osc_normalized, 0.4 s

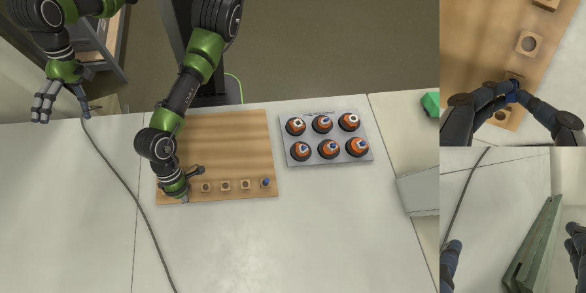R 460 -317 255, 82 -21 -53, 51 -13 85, 126, tips 0 -75 146, 12 74 147, -12 74 147. L 638 -45 64, -5 -1 -100, 97 25 -5, 6, tips 0 12 145, 12 -9 146, -12 -13 147. Base. Camera 771 99 742, -36 -3 -93, 7 100 -6

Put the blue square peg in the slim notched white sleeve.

[0.000, 0.000, 0.000, 0.000, 0.000, 0.000, -1.00, 0.000, 0.000, 0.000, 0.000, 0.000, 0.000, 0.000, 0.000, 0.000, -0.050, 0.106, 0.255, 0.002, 0.000, 0.202, 1.00, 0.000, 0.000, 0.000, 0.000, -0.004, 0.006, 0.000, 0.000, 0.000, 0.000, 0.000, 0.000]
